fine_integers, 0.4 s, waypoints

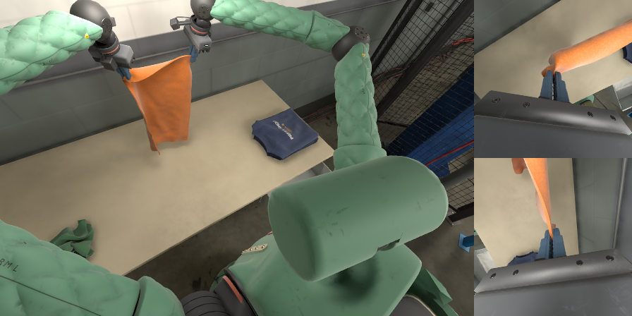R 841 -158 1342, 28 14 -95, 96 -2 28, 4. L 845 94 1346, 25 -18 -95, -70 -72 -5, 4. Base. Camera 118 198 1828, 42 -39 -82, -58 -81 9
84134,-15759,134224,21195,21298,4589,375,84519,9430,134623,28059,-11524,4599,407,0,0,0

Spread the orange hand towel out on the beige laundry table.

84149,-15887,134586,21138,21152,4574,616,84783,9314,134709,27916,-11827,4684,0,0,-1,-1
